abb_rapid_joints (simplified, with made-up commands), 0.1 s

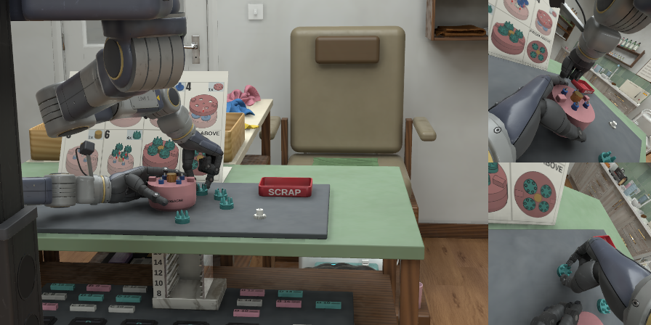R joints -41 69 84 59 -88 -51 34, 652 -193 36, 2 1 -100, 71 -71 0, 10, tips 16 29 124, 15 63 125, 6 45 62, -10 43 56, -22 42 51. L joints 5 27 -43 59 117 -29 -31, 537 -148 51, -11 -96 -25, -97 17 -19, 96, tips 15 10 124, 22 -111 121, 4 -105 126, -12 -103 123, -28 -101 104. Torso joints 619. Base. Camera -1136 -505 485, 97 12 -22, 12 -99 -1
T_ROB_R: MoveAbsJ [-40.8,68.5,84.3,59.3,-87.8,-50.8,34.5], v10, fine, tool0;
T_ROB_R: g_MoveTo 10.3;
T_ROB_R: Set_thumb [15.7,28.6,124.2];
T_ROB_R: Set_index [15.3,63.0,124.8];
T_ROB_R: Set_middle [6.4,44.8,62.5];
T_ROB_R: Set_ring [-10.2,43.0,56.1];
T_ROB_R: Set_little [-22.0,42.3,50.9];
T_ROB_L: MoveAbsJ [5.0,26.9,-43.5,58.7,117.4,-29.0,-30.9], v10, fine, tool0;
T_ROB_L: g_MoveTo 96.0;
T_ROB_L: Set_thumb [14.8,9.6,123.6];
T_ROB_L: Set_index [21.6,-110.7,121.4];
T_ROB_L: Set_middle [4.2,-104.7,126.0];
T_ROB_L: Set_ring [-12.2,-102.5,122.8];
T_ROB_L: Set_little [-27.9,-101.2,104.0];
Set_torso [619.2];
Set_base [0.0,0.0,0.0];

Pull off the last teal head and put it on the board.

T_ROB_R: MoveAbsJ [-40.7,68.5,84.3,59.3,-87.8,-50.8,34.5], v10, fine, tool0;
T_ROB_R: g_MoveTo 19.7;
T_ROB_R: Set_thumb [15.7,21.6,124.2];
T_ROB_R: Set_index [15.3,72.0,124.8];
T_ROB_R: Set_middle [6.5,41.8,66.5];
T_ROB_R: Set_ring [-10.2,43.0,60.1];
T_ROB_R: Set_little [-21.0,40.3,54.9];
T_ROB_L: MoveAbsJ [5.0,27.1,-43.8,58.4,117.1,-28.8,-30.1], v30, fine, tool0;
T_ROB_L: g_MoveTo 87.5;
T_ROB_L: Set_thumb [14.0,-4.5,126.4];
T_ROB_L: Set_index [19.2,-105.3,123.0];
T_ROB_L: Set_middle [4.3,-94.7,126.9];
T_ROB_L: Set_ring [-11.4,-98.2,123.6];
T_ROB_L: Set_little [-27.5,-102.7,103.8];
